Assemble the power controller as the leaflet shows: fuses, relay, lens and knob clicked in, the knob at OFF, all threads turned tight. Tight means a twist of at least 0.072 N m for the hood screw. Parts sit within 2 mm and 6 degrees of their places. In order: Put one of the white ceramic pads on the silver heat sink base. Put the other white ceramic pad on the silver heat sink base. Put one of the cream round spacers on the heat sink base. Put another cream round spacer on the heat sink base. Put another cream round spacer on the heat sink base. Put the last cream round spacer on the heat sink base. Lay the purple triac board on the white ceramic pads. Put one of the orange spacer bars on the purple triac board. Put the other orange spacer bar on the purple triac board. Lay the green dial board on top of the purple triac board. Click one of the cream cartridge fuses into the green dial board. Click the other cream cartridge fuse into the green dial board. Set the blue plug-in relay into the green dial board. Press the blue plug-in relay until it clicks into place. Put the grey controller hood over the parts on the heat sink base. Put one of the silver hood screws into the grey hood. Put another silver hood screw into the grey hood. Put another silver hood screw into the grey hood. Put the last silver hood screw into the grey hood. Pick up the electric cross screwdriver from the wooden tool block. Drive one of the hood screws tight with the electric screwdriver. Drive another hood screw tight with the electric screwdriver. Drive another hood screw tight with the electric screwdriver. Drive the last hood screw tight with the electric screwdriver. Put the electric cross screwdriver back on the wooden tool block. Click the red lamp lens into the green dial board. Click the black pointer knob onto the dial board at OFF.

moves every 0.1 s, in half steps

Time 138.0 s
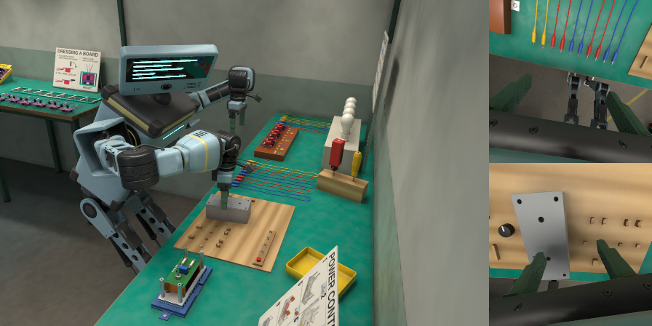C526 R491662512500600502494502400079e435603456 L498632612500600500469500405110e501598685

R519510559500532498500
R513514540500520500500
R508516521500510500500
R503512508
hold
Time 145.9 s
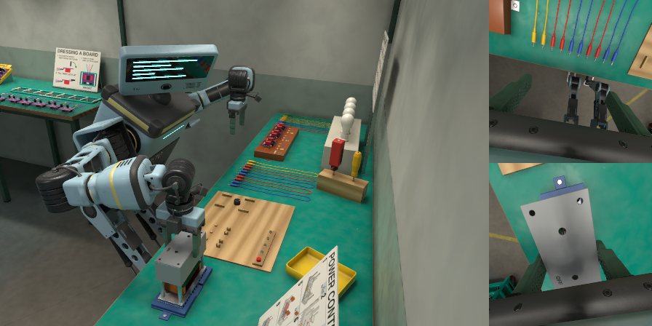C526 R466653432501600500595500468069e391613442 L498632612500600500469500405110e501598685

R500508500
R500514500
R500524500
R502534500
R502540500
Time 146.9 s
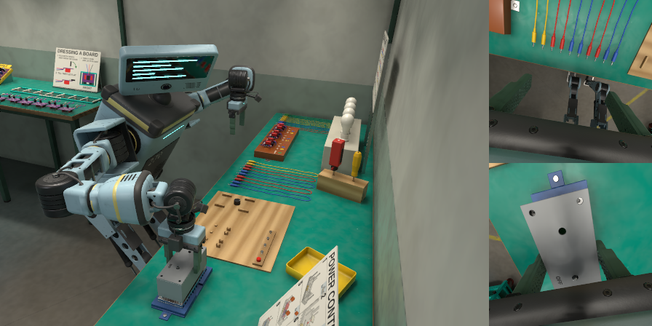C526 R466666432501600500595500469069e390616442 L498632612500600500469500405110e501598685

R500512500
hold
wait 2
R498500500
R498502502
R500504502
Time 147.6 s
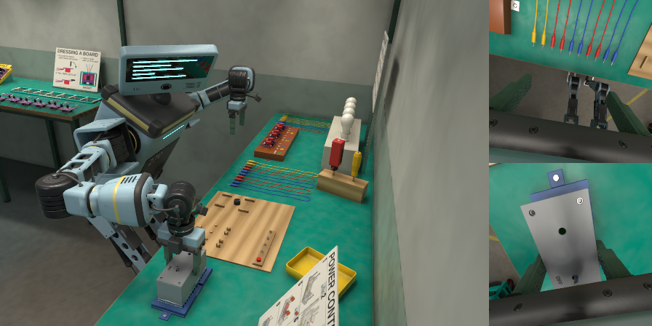C526 R466668432501600500595500468069e389617442 L498632612500600500469500405110e501598685

R500502500
hold
hold
R500500500502500500510
hold
hold
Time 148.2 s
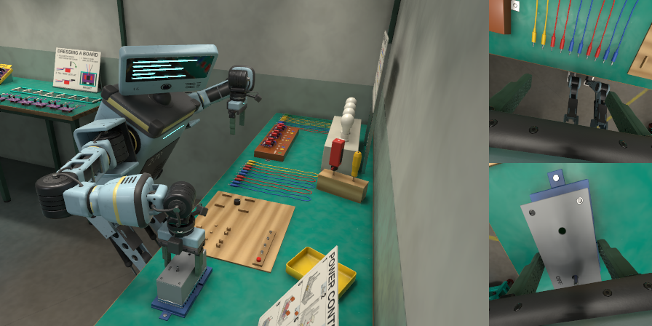C526 R466668432500600501595500468079e389617442 L498632612500600500469500405110e501598685

hold
R500490500
R500472500
R506462503
R513462510
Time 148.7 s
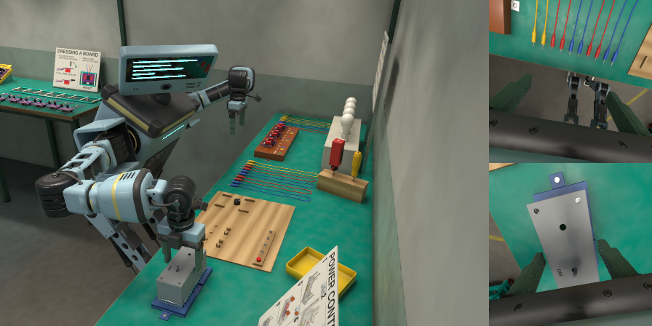C526 R466663432501600501595500468079e390616442 L498632612500600500469500405110e501598685

R532470522500500502490
R558482537e558478505
R575494547498500500478
R581500550
R580506552500500500479
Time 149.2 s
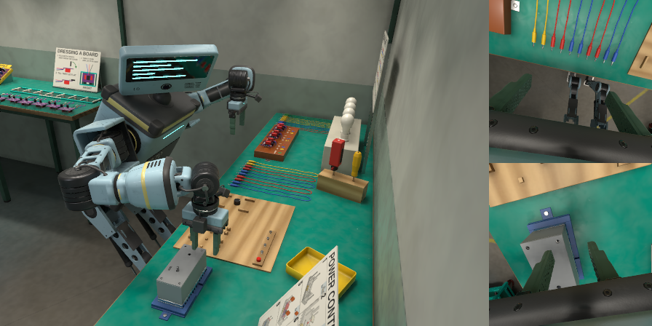C526 R482659443500600500595500468051e406611443 L498632612500600500469500405110e501598685

R580512552
R582516552500500498484
R582518552e575492529
R581522550500500498497
R579526550
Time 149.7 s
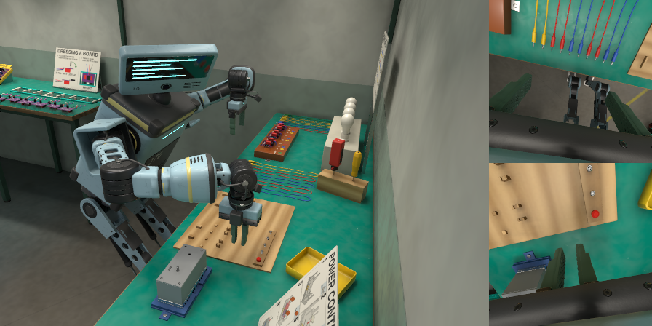C526 R505663457500600501595500468018e428610451 L498632612500600500469500405110e501598685

R575536547
R569542544
R552546534
R528542517
R509530505
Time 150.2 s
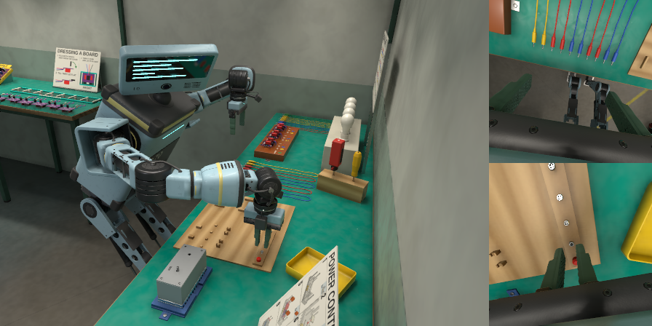C526 R521675467500600501595500468018e444615460 L498632612500600500469500405110e501598685

R502514500
hold
hold
R500506500
R500512498
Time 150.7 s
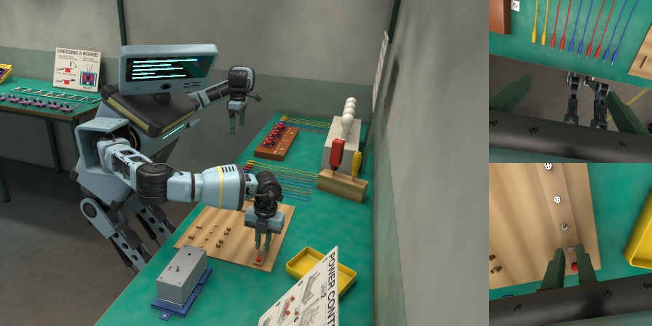C526 R521678467501600501595500468018e444616460 L498632612500600500469500405110e501598685

R500516498
R500514500
R500508500e500498500
Re500494500
hold
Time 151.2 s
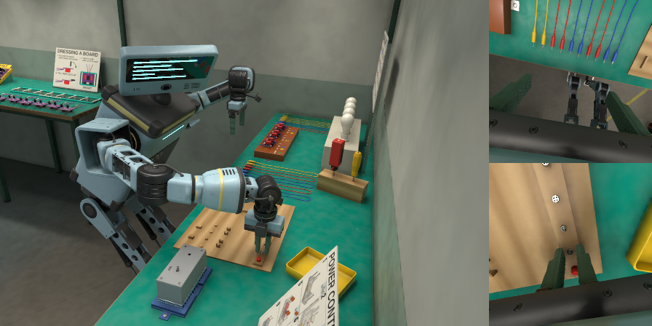C526 R521680467501600501595500468018e444617460 L498632612500600500469500405110e501598685

hold
R500500500498500500482
hold
hold
hold
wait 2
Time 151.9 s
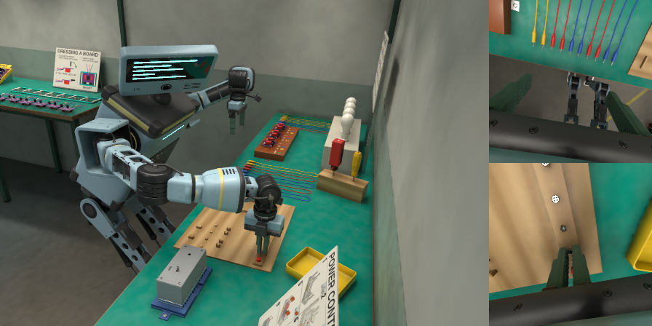C526 R521680467501600500595499468008e444617460 L498632612500600500469500405110e501598685

R500488500
R498476500
R485468494
R467466486
R449462474
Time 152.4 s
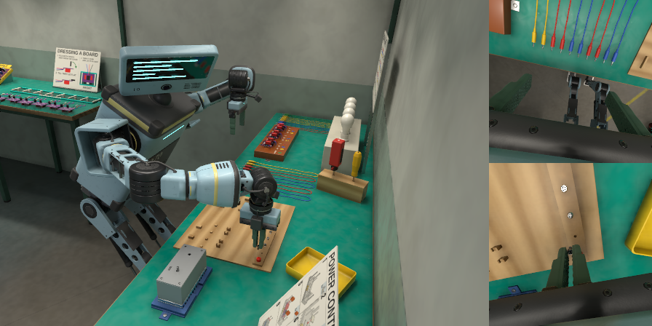C526 R516672465501600500595499468008e440614457 L498632612500600500469500405110e501598685

R434460466
R428458463
R426460465e429484469
R424462465e429482471
R422464463
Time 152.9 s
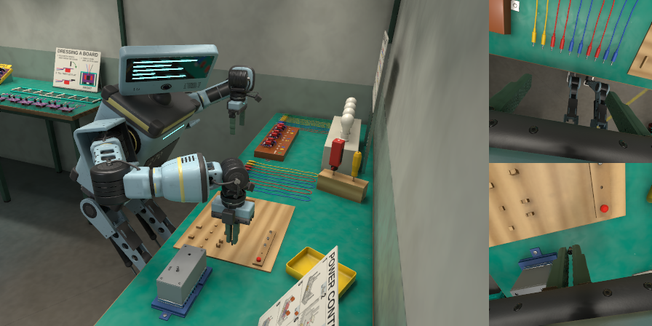C526 R496661455502600500595499468008e421610447 L498632612500600500469500405110e501598685

R422466461
R424470463
R433480468
R447492474
R468508484
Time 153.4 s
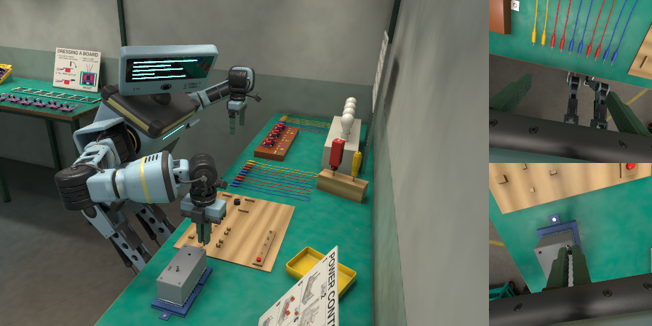C526 R478656446501600500595499468008e402611443 L498632612500600500469500405110e501598685

R487520494
R498516498
hold
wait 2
R500502500
R500504500
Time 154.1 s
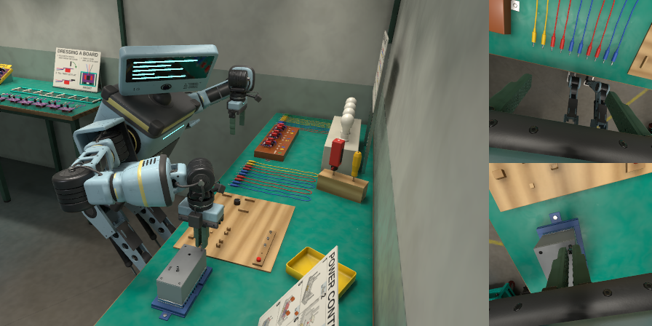C526 R477658446501600500595499468008e400612442 L498632612500600500469500405110e501598685

R500508500
R500512500
R500512500
R500510500
R500506500
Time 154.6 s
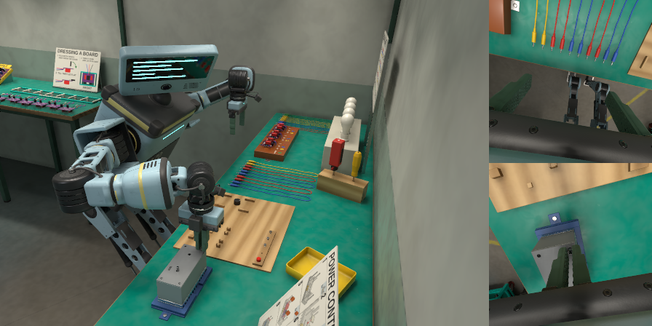C526 R477661446501600500595499468008e400613442 L498632612500600500469500405110e501598685

hold
hold
R500500500502500500510
hold
hold
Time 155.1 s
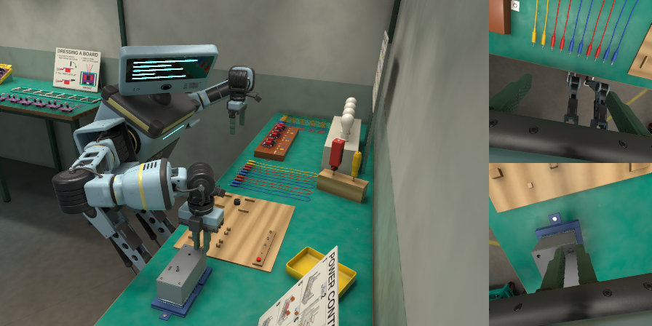C526 R477661446501600501595500468018e400613442 L498632612500600500469500405110e501598685

hold
R502492500
R506478503
R522478515
R549490532e547480510
R569506544
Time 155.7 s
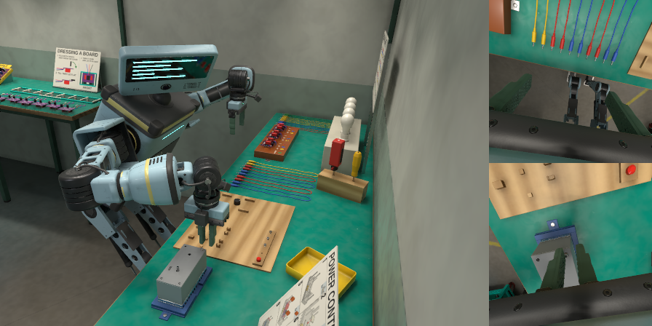C526 R482658449501600501595499468018e406611443 L497632612500600500469500405110e501598685

R580516552
R586526554
R586532554
R584534554
R584536554e582508542
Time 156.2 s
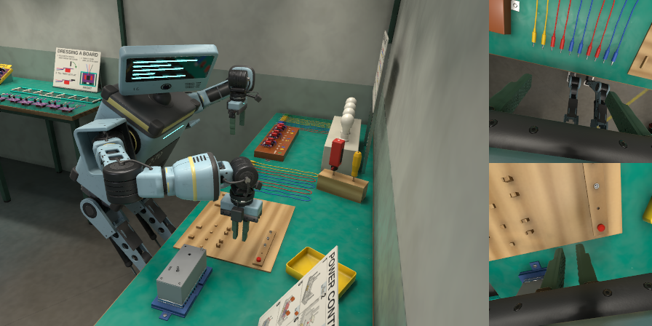C526 R506665464500600501595500468018e430611451 L498632612500600500469500405110e501598685

R580538552e581504548
R575540549e573514549
R560536537e556520541
R536534522e533516526
R515520508
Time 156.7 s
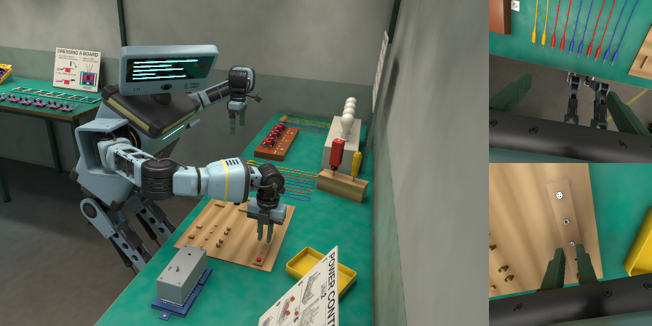C526 R523675475500600501595500468018e447614463 L498633612500600500469500405110e501598685

R504510502
hold
hold
hold
R500506500
R500512500
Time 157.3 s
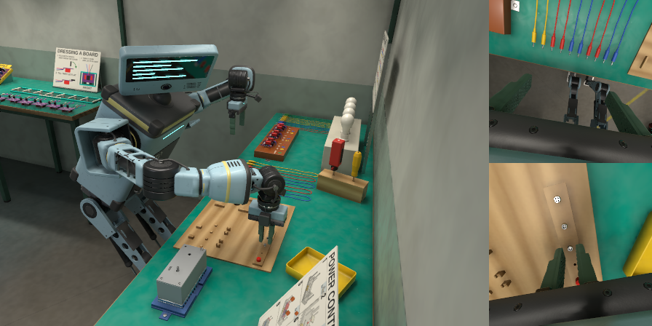C526 R524677476501600501595500468018e448615463 L498632612500600500469500405110e501598685

R500516500
R500514500
R500508500
hold
R500500498498500500482
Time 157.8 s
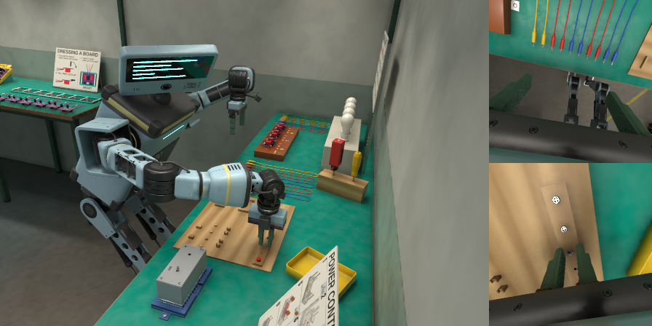C526 R524680476501600501595500468018e448617463 L498632612500600500469500405110e501598685

hold
hold
hold
R500500502
hold
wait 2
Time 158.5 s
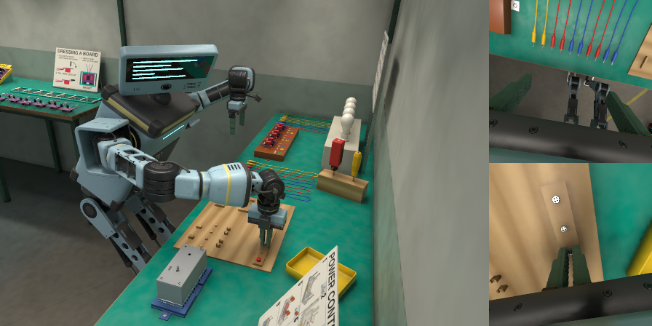C526 R524680476501600500595499468008e448616463 L498632612500600500469500405110e501598685

R500488500
R496474498
R481470492
R464472484
R443468473
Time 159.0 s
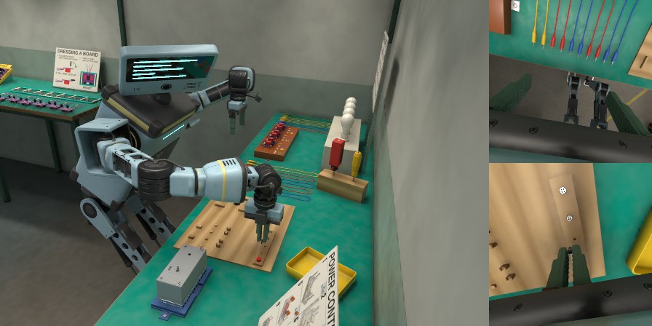C526 R520674474501600500595499468008e444614460 L498632612500600500469500405110e501598685

R427466467
R420464464
R416466464e420484458
R416468462e417484466
R416470462
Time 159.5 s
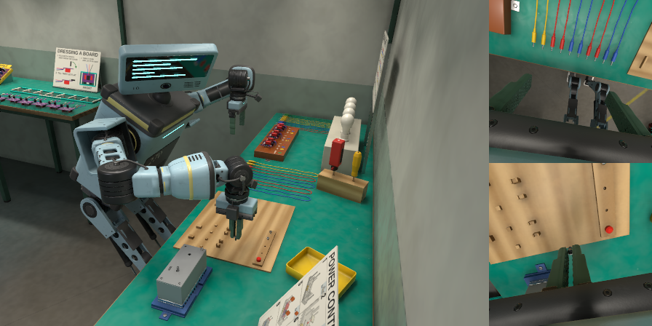C526 R498664464502600500595498468008e422610448 L498632612500600500469500405110e501598685

R416472464
R416470464
R416474462
R416478464
R425484467
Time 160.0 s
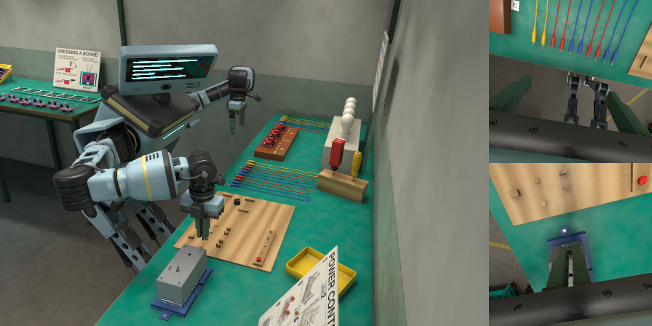C526 R475657454501600500595499468008e399612442 L498632612500600500469500405110e501598685

R439492473
R462506483
R483516492
R496514498
R500506500
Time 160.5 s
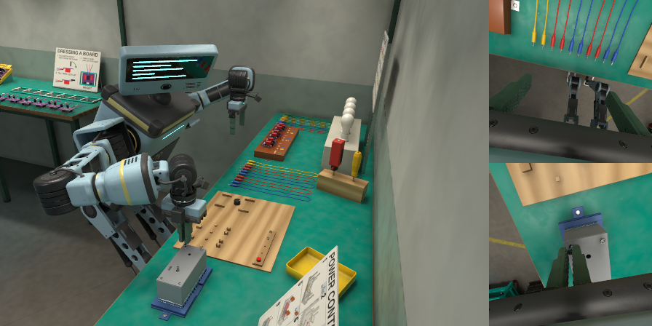C526 R465658450501600500595499468008e389614442 L498632612500600500469500405110e501598685

hold
hold
R500502498
R500506498
R500508498
R500510500
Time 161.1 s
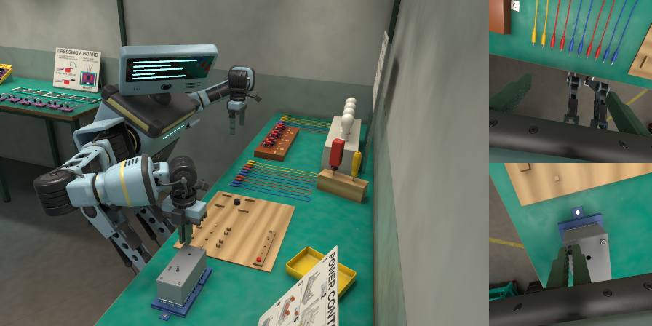C526 R465659450501600500595499468008e389615442 L498632612500600500469500405110e501598685

R500512500
R500512500
hold
hold
R500500500500500500510
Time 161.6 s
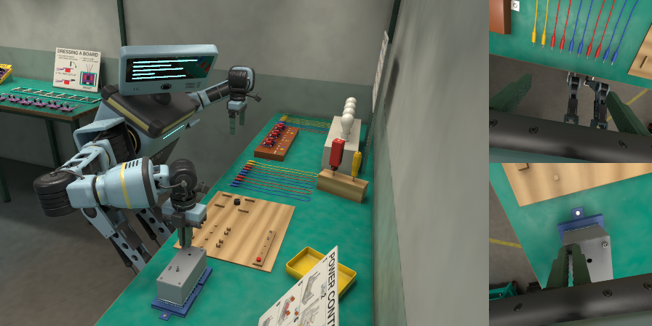C526 R465661450501600500595499468008e389615442 L498632612500600500469500405110e501598685

hold
hold
hold
R500498500
R502488502
R509478505
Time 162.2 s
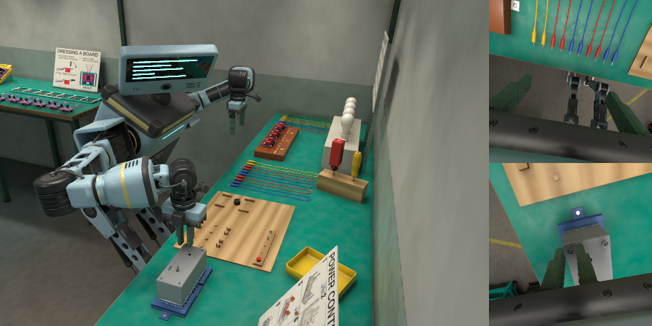C526 R465660450501600500595499468018e389615442 L498632612500600500469500405110e501598685

R530482518
R553494530e554482502
R570504538e568480506
R579512544e581480512
R581518546
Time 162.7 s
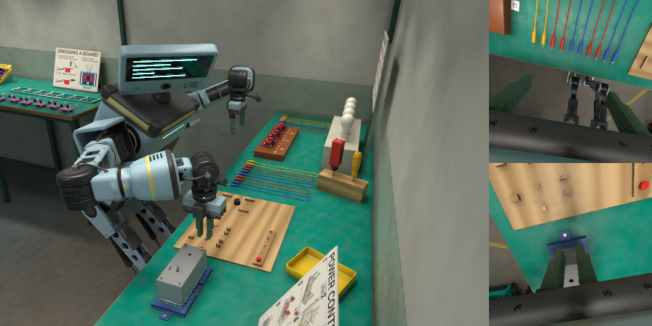C526 R480659458501600500595500468018e405611443 L498633612500600500469500405110e501598685

R583518546
R583520546
R581522546
R581524546
R581524546e582500540
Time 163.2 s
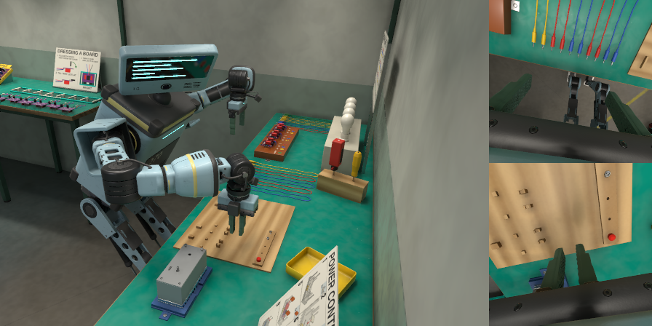C526 R503665471500600501595500468018e429611451 L498632612500600500469500405110e501598685

R581526546e577502545
R579526546e573510549
R571530543e569514550
R564528536e561514549
R542530523e536516533
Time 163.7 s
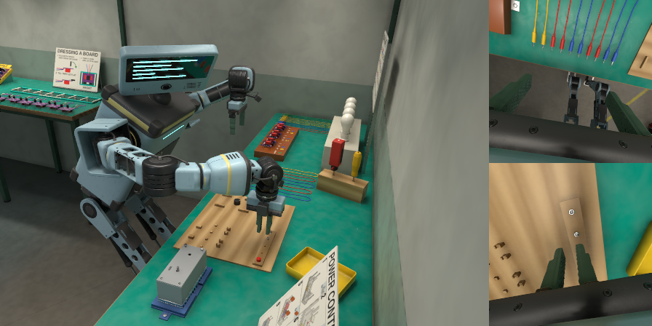C526 R524673483500600501595500468018e449613465 L498632612500600500469500405110e501598685

R521524511e518512516
R506514503
hold
hold
R500500498
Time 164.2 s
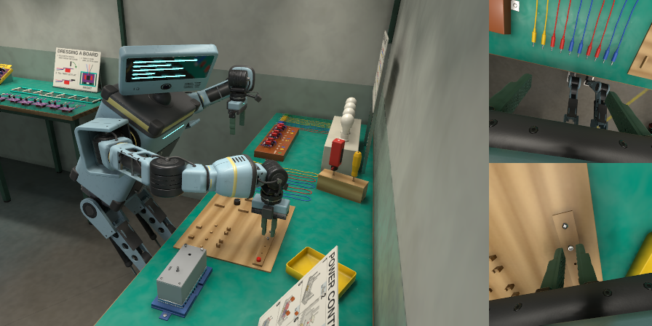C526 R527676485501600501595499468018e451615467 L498632612500600500469500405110e501598685

R500502498
R500508500
R500514500
R500516500
R500514500
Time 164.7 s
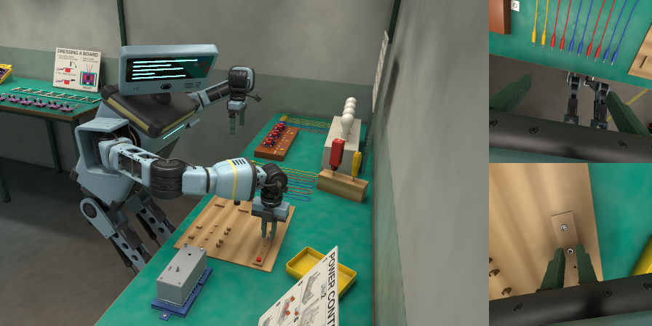C526 R527679484501600500595499468018e452616467 L498632612500600500469500405110e501598685

R500508500
hold
R500500500502500500482
hold
R500500500500500500500
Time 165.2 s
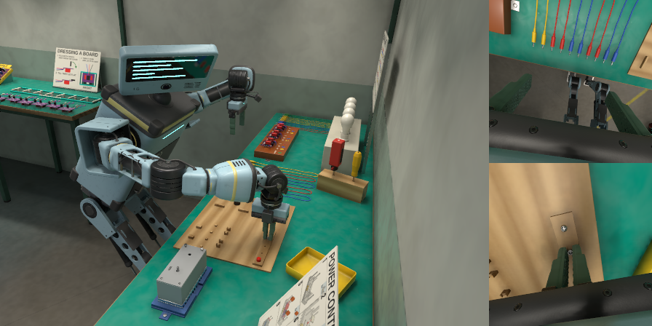C526 R527680484501600501595500468008e452617467 L498632612500600500469500405110e501598685

hold
hold
hold
R500486500
R496474498
R484470482
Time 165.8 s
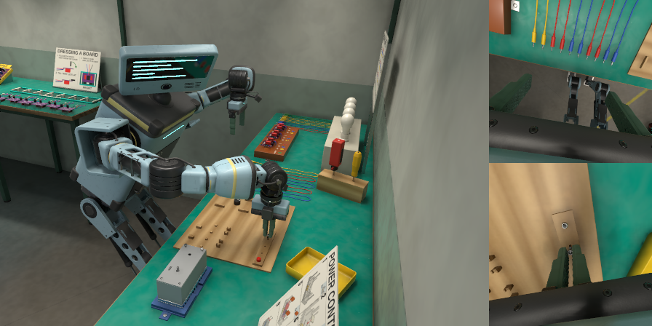C526 R526676484501600501595499469008e451615466 L498632612500600500469500405110e501598685

R468474462
R454474444e449484458
R442472433e437482452
R436472426e435484454
R436472426
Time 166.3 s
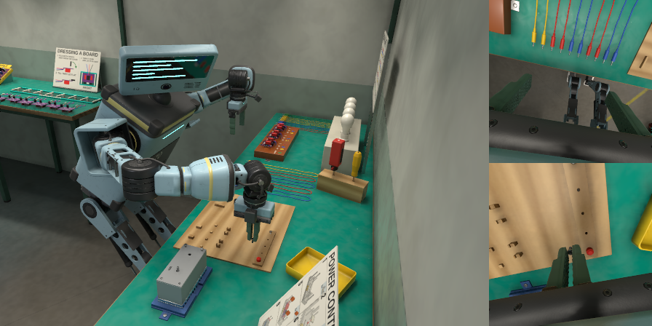C526 R511668466501600501595499468008e437611455 L498632612500600500469500405110e501598685

R436476426
R436476426
R436476426
R436476426
R436478426e438496481
